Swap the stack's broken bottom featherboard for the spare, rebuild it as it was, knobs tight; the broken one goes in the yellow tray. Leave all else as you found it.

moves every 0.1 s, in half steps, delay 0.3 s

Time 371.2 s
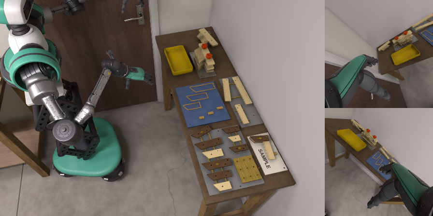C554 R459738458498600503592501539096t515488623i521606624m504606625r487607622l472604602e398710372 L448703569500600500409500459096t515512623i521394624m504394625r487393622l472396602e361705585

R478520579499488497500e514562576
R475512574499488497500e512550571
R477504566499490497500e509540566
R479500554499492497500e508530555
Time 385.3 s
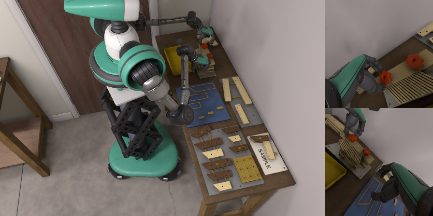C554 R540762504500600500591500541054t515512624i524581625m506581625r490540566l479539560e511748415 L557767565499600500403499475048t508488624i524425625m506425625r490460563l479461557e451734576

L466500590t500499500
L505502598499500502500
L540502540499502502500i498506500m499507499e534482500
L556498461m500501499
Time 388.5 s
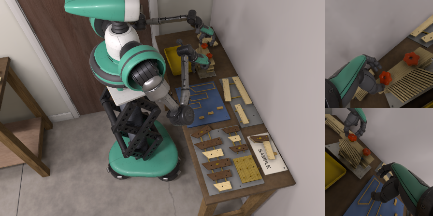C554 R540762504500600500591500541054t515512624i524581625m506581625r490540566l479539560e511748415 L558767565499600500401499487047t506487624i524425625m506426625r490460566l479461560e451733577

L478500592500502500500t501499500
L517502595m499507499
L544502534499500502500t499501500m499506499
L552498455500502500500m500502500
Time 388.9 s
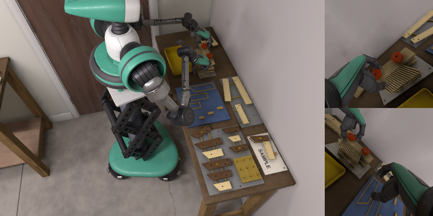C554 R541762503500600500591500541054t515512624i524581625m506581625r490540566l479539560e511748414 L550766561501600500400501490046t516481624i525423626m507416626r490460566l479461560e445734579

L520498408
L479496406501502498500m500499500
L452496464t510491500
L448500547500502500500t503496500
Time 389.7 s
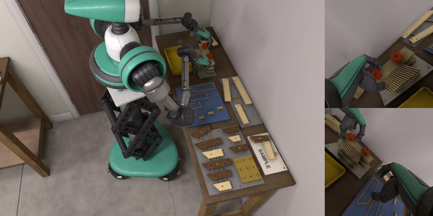C554 R541762503500600500591500541054t515512624i524581625m506581625r490540566l479539560e511748414 L550766561501600500400501493047t516481624i525423626m507417626r490460566l479461560e445734579

L516498407502502501500
L476496407m500499500e492514491
L454496467501502498500t510491501e461506517
L449500549500502500500
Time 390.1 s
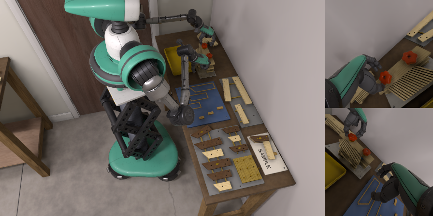C554 R540762504500600500591500541054t515512624i524581625m506581625r490540566l479539560e511748415 L558767564499600500400499494047t507487624i524425625m506425625r490460566l479461560e451732578

L484502593t501499500
L523502595m499507499
L544502533499500502500t499501500
L548498452500502500500m500502500
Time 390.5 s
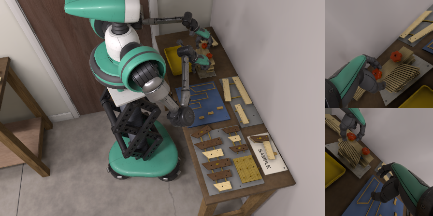C554 R541762503500600500591500541054t515512624i524581625m506581625r490540566l479539560e511748414 L550766561500600500400500497046t516481625i525423626m507416626r490460566l479461560e445733580

L514498406
L472498408501502498500
L451498470t510490500m500499500
L451500552500502500500t503496500
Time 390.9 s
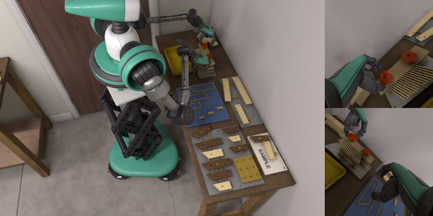C554 R540762504500600500591500541054t515512624i524581625m506581625r490540566l479539560e511748415 L558767564499600500400499497047t507487624i524425625m506425625r490460566l479461560e451731578

L488500593
L526502594499502502500t499500500m499507499
L547502531m499506499
L547498450500502500500m500502500
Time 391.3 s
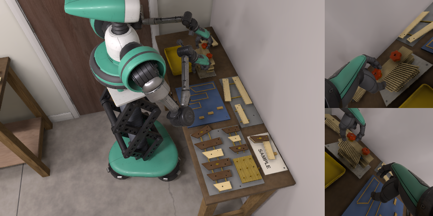C554 R541761503500600500591500541054t515512624i524581625m506581625r490540566l479539560e511748414 L550766561501600500400501499046t516481624i525423626m507416626r490460566l479461560e445733580

L511498405
L469496409501502498500m500499500
L451496470t511491500e457504516
L452500552500502500500t504496500
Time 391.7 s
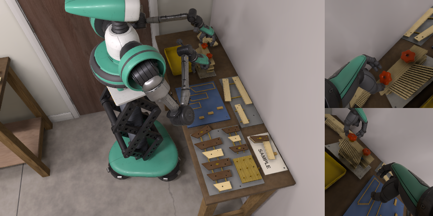C554 R540762504500600500591500541054t515512624i524581625m506581625r490540566l479539560e511748415 L558766564499600500400499500046t507486624i524425625m506426625r490460566l479461560e451731578

L490500593t501499500
L526504600m499507499
L526504566499500502500t499501500
L511498524
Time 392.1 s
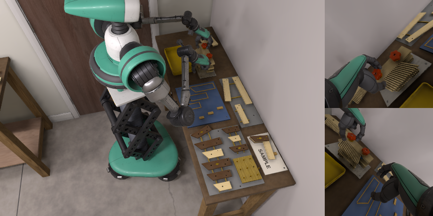C554 R541761503500600500591500541054t515512624i524581625m506581625r490540566l479539560e511748414 L550766561501600500400501503046t516481624i525423626m507417626r490460566l479461560e445732580

hold
Lm500499500
hold
hold
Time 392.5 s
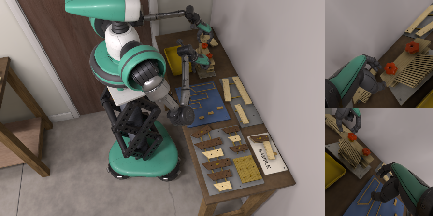C554 R541762504500600500591500541054t515512624i524581625m506581625r490540566l479539560e511748415 L554766573500600500400500503041t515481624i524425625m506426625r490460566l479461560e447729582

L523502461
L535500421500502500500
L508498400
L467498410500502500500
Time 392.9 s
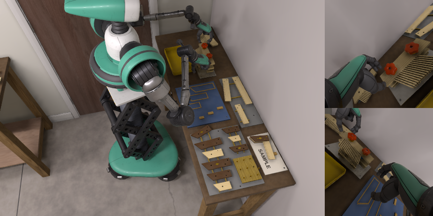C554 R540762504500600500591500541054t515512624i524581625m506581625r490540566l479539560e511748414 L554766573500600500400500503042t515482624i524425625m506425625r490460566l479461560e447729582

L449498474t509490500
L454500555500502500500t503496500
L492500594t500499500
L532502592m499507499
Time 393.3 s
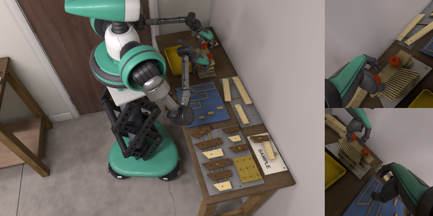C554 R541762504500600500591500541054t515512624i524581625m506581625r490540566l479539560e511748415 L553766555500600500400500504044t514483624i524425625m506425625r490460566l479461560e450733578

L548502527499500502500
L543498448500502500500
L504498405
L464496412501502498500m500499500
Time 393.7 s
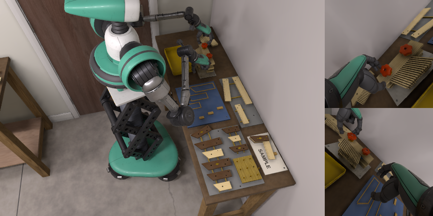C554 R540762504500600500591500541054t515512624i524581625m506581625r490540566l479539560e511748414 L554766570500600500400500505042t515481624i524424625m506425625r490460566l479461560e446730581

L449498474501504498500t510491500e456504520
L456500555t503496500
L496500595t501499500
L534502592499500502500m499507499
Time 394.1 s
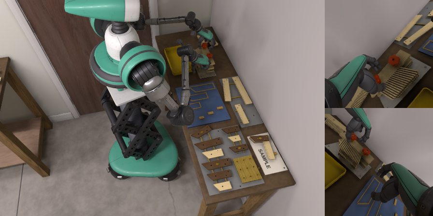C554 R540762504500600500591500541054t515512624i524581625m506581625r490540566l479539560e511748415 L553766555500600500400500508043t514483624i524425625m506425625r490460566l479461560e449733578

L549502525499502502500t499501500
L542500444
L502498404
L462496413501502498500t503497500m500499500
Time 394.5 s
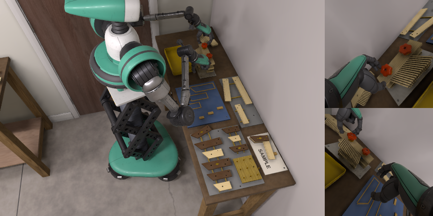C554 R540762504500600500591500541054t515512624i524581625m506581625r490540566l479539560e511748414 L554766571500600500400500509042t516481624i524425625m506425625r490460566l479461560e446730582

L448498480t507489500
L457500558500502500500t502497500
L500500596
L537502589499502502500m499507499
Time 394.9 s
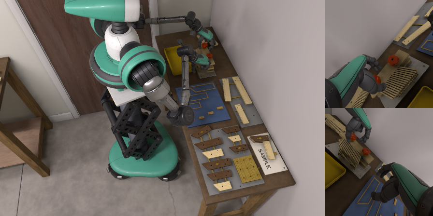C554 R540762504500600500591500541054t515512624i524581625m506581625r490540566l479539560e511748415 L553766554500600500401500511043t514483624i524425625m506425625r490460566l479461560e449732579

L549502519m499505499
L540498443500502500500t499500500
L500498406
L464496414501502498500
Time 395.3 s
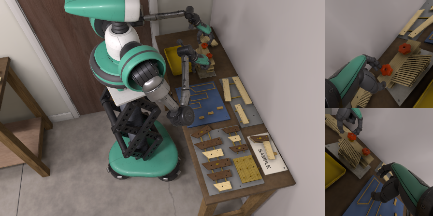C554 R540762504500600500591500541054t515512624i524581625m506581625r490540566l479539560e511748414 L555766571500600500401500512042t516481624i524425625m506424625r490460566l479461560e447729582

L471498479t506490500
L493502548t502497500
L506502556
hold
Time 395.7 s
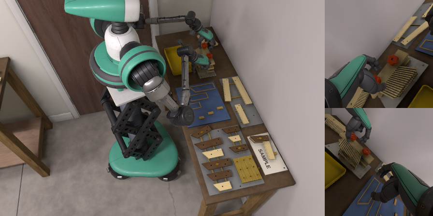C554 R540762504500600500591500541054t515512624i524581625m506581625r490540566l479539560e511748415 L553766555500600500401500514042t514483624i524425625m506425625r490460566l479461560e449732579

hold
hold
hold
hold
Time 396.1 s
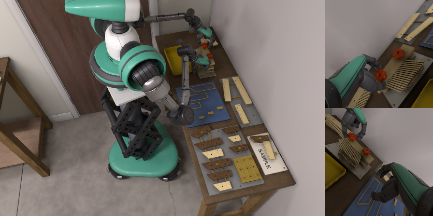C554 R541762504500600500591500541054t515512624i524581625m506581625r490540566l479539560e511748414 L554766563500600500401500514041t515481624i524425625m506425625r490460566l479461560e448731580

L499500502500492500500t500495500i500505500m501504500e501496504
L499500502500482500500
L500498500500478500500i500505500m500504500
L501498498499480502500t499500500i500505500m500504500
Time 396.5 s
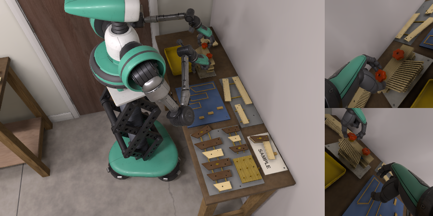C554 R540762504500600500591500541054t515512624i524581625m506581625r490540566l479539560e511748414 L554766563500600500401500513041t515481624i524425625m506425625r490460566l479461560e448731580

L501498498500488500500i500501500m500504501
Lm500504501
Lt501497500i500502500m499500500
Lt502488498i499507499m500503498r500499499l500500499
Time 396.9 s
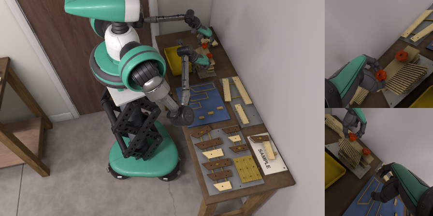C554 R540762504500600500591500541054t515512624i524581625m506581625r490540566l479539560e511748415 L554766563500600500400500499033t515478625i524431626m506431625r490460566l479461560e448731580

Lt502480495i499510497m500507496r500500497l501500497
Lt502483495m500507497
Lt502484496r500500497
L500500500500492500500r500500497l501500497
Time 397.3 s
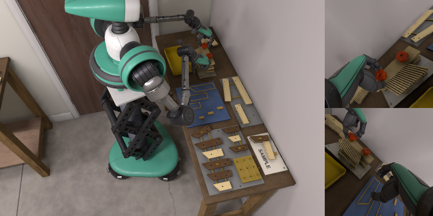C554 R540762504500600500591500541054t515512624i524581625m506581625r490540566l479539560e511748415 L554766563500600500400500498031t515477625i524431626m506432625r491460565l479461559e448731580

L500500500499456502500i498509498
L499500497499424502500r500500497
L501496498500438500500t502483496i498510498r499500497l500500498
L501494498t502481495i498511497m500507497l500500498
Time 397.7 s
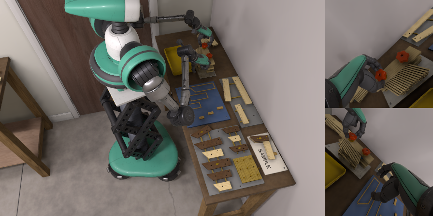C554 R540762504500600500591500541054t515512624i524581625m506581625r490540566l479539560e511748415 L554766563500600500400500492029t514476624i524432625m506433624r491460561l480461556e448731580

L501492498t503479494i499512497m500508497r499499498
Ll500499499
L500496500l500499499
Li498512497r500499499
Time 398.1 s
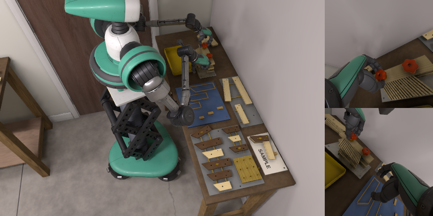C554 R540762504500600500591500541054t515512624i524581625m506581625r490540566l479539560e511748415 L554765563500600500409500459029t514476624i524432625m506433624r490460558l479461553e450734576

Lt503485497i498509498m500505499r500499499l500499499
hold
R501498503 L500496500r500499499l500499499
R508496515500496500500 L500480500r500498499l500499499
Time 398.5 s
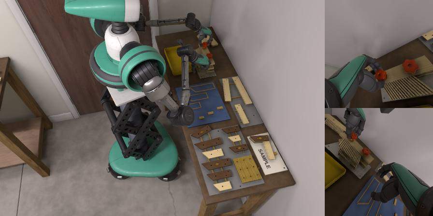C554 R540762504500600500591500541054t515512624i524581625m506581625r490540566l479539560e511748415 L554765563500600500409499460029t514476624i525432625m506433624r490459557l479460552e451734576

R517490533500492500500 L495466503
R528482551500488500500 L469470520500502500500
R532478564500486500500 L440488538500506500500
R536476574500484500500 L421510551500508500500t502484496i498511497m500506498
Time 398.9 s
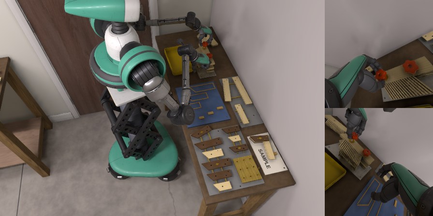C554 R541761506500600500590500543054t515512624i524581625m506581625r490540566l479539560e512748416 L554762563500600500408500460029t515476624i524431626m506433625r490458556l478458551e451734576

R538474579500482500500e534472565 L416524556500508500500t502481495i498512497m500507497
R544472583501480498500 L414534555500508500500t502479494i498513496m500508497
R546476583501480498500 L417536552500510500500t501485496i498510497m500505498
R540498573501482498500 L418540550499508502500
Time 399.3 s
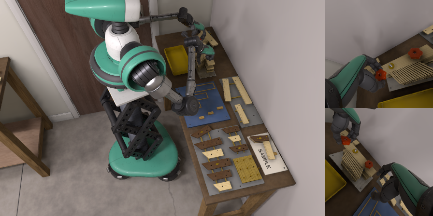C554 R548757520499600500585501553054t515512624i524581625m506581625r490540566l479539560e517746428 L541761571500600500407500463029t515476624i524431626m506433625r490457556l478458551e440732582

R532522558501486498500 L417542552499508502500e406448526
R518546531502492501500 L417544552499508502500
R505560510 L419542552498508499500
R501558498 L420544549498508499500
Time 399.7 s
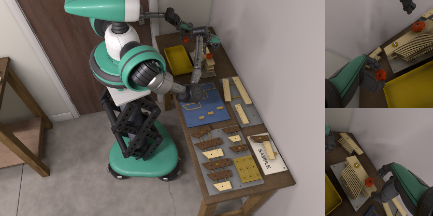C554 R557754536500600499577501564054t515512624i524581625m506581625r490540566l479539560e523739442 L523769582500600500405500469029t514476624i524432625m506433624r490457556l478458551e418727588

R501542498501500498500 L420546549500508500500
R501524498 L430552545499506502500
R500512500 L443556537499506502500
R500504500 L468554522
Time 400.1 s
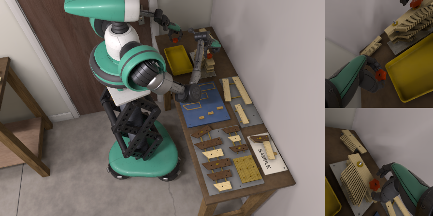C554 R558765539499600500575501566054t515512624i524581625m506581625r490540566l479539560e521741442 L506778593500600500403500476029t514476624i523432625m506433624r490457556l478458551e401713592

R500502500 L489546507
L498530499
L500514500
Lt503483496
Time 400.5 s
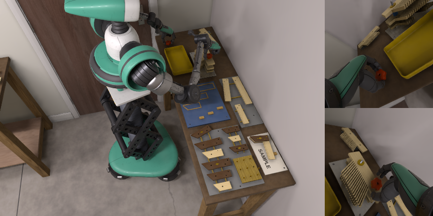C554 R558768539500600500575500566054t515512624i524581625m506581625r490540566l479539560e520742442 L496790599499600500402499479029t514476624i523432625m506433624r490457556l478458551e396705593

Lt503480495i499510497m500506498
Lt503478494i499511497m500507498
R500500500 Lt503477494i499512497
Rt500503500i500497500m500497500 Lm500507498
Rt500505500i500495500m500495500
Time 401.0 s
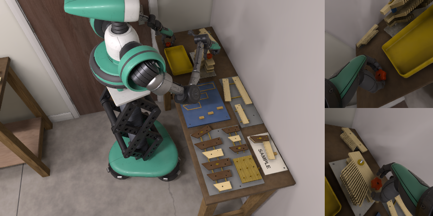C554 R558768539500600500575500566054t515512624i524581625m506581625r490540566l479539560e520742442 L496792599500600500402500479029t514477624i524432625m506433624r490457556l478458551e396708592

Rt500505500i500495500
Rt500505500i500495500m500495500
Rt500504500i500495500m500495500
Rt500504500i500495500m500495500
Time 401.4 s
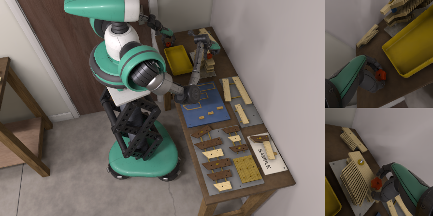C554 R558768539500600500575500566047t515515624i524578625m506578625r490540566l479539560e520742442 L496792599500600500402500479029t514476624i524432625m506433624r490457556l478458551e396708592

Rt500504500i500495500m500495500
Rt500504500i500495500m500495500
Rt500499500i500495500m500495500
Ri500499500m500495500
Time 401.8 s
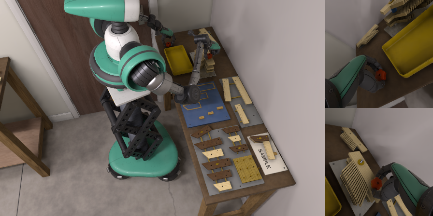C554 R558768539500600500575500566037t515520624i524572625m506572625r490540566l479539560e520742442 L496792599500600500402500479029t514476624i524432625m506433624r490457556l478458551e396708592

Rt500502500i500498500m501500500
Rt501517497i499492498m500494498r500500498l500500499
Rt502531491i498485495m500488494r500500497l500500497
Rt503535488i498482494m499484493l501500497
R500500500500496500500r500500497
R500500500500478500500t503535487i498481494m499483493r500500497l501501498
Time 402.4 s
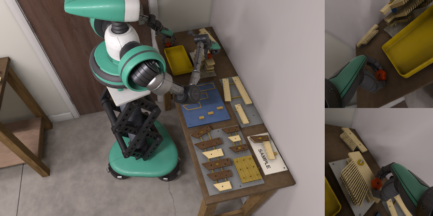C554 R558768539500600500575500566032t515521625i524569626m506568625r490540566l479539559e520742442 L496792599500600500402500479029t514476624i524432625m506433624r490457556l478458551e396708592

R500500500500454500500t503537486i497479494m500482493l501501498
R500502500497424501500t504538485i497479493m500481492r500500497l500500498 Lt504478494i498513497
R502502501497410501500i496479493l500500498
R503502499500438500500r500501497l500500498
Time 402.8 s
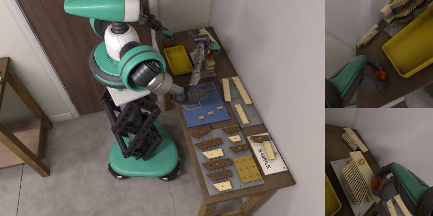C554 R558768539500600500571500570029t516523624i525568625m506567625r490540562l479539556e521741441 L496792599500600500402500479028t514476624i524432625m506433624r490457556l478458551e396708592

R501502498500476500500
R501502498t502538485r500501498l500501498
hold
Rt501529490i498484495m499486494 L499504497500500500500t503483496i498510498m500505499
